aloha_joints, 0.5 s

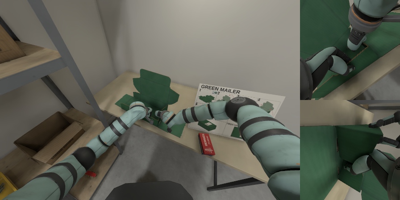R joints 78 39 -105 90 19 -52 56, 577 -114 24, 62 -40 -67, 45 89 -11, 0, tips 17 35 103, 18 45 105, 3 40 104. L joints 43 11 -38 87 43 -86 50, 520 -17 57, 0 0 -100, -89 46 0, 0, tips 12 -35 102, 17 -43 105, 3 -45 105. Torso joints 263. Base. Head -3 39. Camera 130 -4 613, 71 -4 -71, -5 -100 1
[0.757, 0.191, -0.661, 1.523, 0.752, -1.509, 0.864, 0.00, 0.012, -0.035, 0.102, 0.017, -0.043, 0.105, 0.003, -0.045, 0.105, 1.359, 0.677, -1.838, 1.566, 0.333, -0.914, 0.982, 0.00, 0.017, 0.035, 0.103, 0.018, 0.045, 0.105, 0.003, 0.040, 0.104, 0.263, 0.000, 0.000, 0.000, -0.049, 0.679]

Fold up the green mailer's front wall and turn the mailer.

[0.874, 0.078, -0.750, 1.345, 0.602, -1.604, 1.308, 0.00, 0.018, -0.065, 0.084, 0.016, -0.021, 0.091, 0.004, -0.034, 0.098, 1.377, 0.681, -1.885, 1.307, -0.010, -0.345, 0.805, 0.00, 0.018, 0.066, 0.082, 0.015, 0.020, 0.091, 0.005, 0.029, 0.097, 0.262, 0.000, 0.000, 0.000, -0.049, 0.679]
